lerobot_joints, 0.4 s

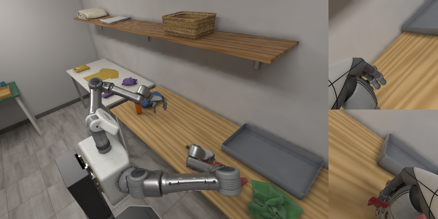R joints 79 63 -106 126 28 -67 113, 606 -211 69, 3 0 -100, 99 -16 3, 4, tips 18 45 132, 25 64 135, 7 66 135, -12 61 132. L joints 105 86 -104 129 70 -48 61, 608 273 278, 0 0 -100, -97 25 0, 69, tips 12 -8 134, 25 -93 135, 7 -93 135, -12 -94 131. Torso joints 694. Base. Camera -68 -705 1131, 48 65 -58, 76 -64 -9
{"right_j1.pos": 79.4, "right_j2.pos": 63.5, "right_j3.pos": -106.5, "right_j4.pos": 126.1, "right_j5.pos": 28.4, "right_j6.pos": -66.9, "right_j7.pos": 112.8, "right_grip.pos": 4, "right_thumb_x.pos": 17.8, "right_thumb_y.pos": 44.6, "right_thumb_z.pos": 131.8, "right_index_x.pos": 24.9, "right_index_y.pos": 64.1, "right_index_z.pos": 134.8, "right_middle_x.pos": 6.6, "right_middle_y.pos": 65.9, "right_middle_z.pos": 135.0, "right_ring_x.pos": -11.7, "right_ring_y.pos": 61.5, "right_ring_z.pos": 132.2, "left_j1.pos": 105.3, "left_j2.pos": 85.5, "left_j3.pos": -104.2, "left_j4.pos": 128.9, "left_j5.pos": 69.7, "left_j6.pos": -48.1, "left_j7.pos": 61.0, "left_grip.pos": 66, "left_thumb_x.pos": 11.6, "left_thumb_y.pos": -8.2, "left_thumb_z.pos": 134.1, "left_index_x.pos": 24.8, "left_index_y.pos": -93.3, "left_index_z.pos": 135.2, "left_middle_x.pos": 6.6, "left_middle_y.pos": -93.4, "left_middle_z.pos": 135.2, "left_ring_x.pos": -11.7, "left_ring_y.pos": -93.8, "left_ring_z.pos": 131.1, "t1.pos": 694.1, "forward.pos": 0.0, "left.pos": 0.0, "turn_left.pos": 0.0}

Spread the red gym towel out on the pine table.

{"right_j1.pos": 84.1, "right_j2.pos": 65.1, "right_j3.pos": -106.3, "right_j4.pos": 127.9, "right_j5.pos": 34.8, "right_j6.pos": -66.7, "right_j7.pos": 110.5, "right_grip.pos": 0, "right_thumb_x.pos": 19.8, "right_thumb_y.pos": 68.5, "right_thumb_z.pos": 119.8, "right_index_x.pos": 22.5, "right_index_y.pos": 47.3, "right_index_z.pos": 127.9, "right_middle_x.pos": 6.1, "right_middle_y.pos": 56.2, "right_middle_z.pos": 130.8, "right_ring_x.pos": -11.6, "right_ring_y.pos": 60.1, "right_ring_z.pos": 131.8, "left_j1.pos": 105.4, "left_j2.pos": 85.5, "left_j3.pos": -104.1, "left_j4.pos": 128.9, "left_j5.pos": 69.8, "left_j6.pos": -48.1, "left_j7.pos": 60.9, "left_grip.pos": 67, "left_thumb_x.pos": 11.7, "left_thumb_y.pos": -7.9, "left_thumb_z.pos": 134.1, "left_index_x.pos": 24.8, "left_index_y.pos": -93.5, "left_index_z.pos": 135.2, "left_middle_x.pos": 6.6, "left_middle_y.pos": -93.6, "left_middle_z.pos": 135.2, "left_ring_x.pos": -11.7, "left_ring_y.pos": -93.2, "left_ring_z.pos": 131.2, "t1.pos": 693.3, "forward.pos": -0.1, "left.pos": 0.0, "turn_left.pos": 0.0}
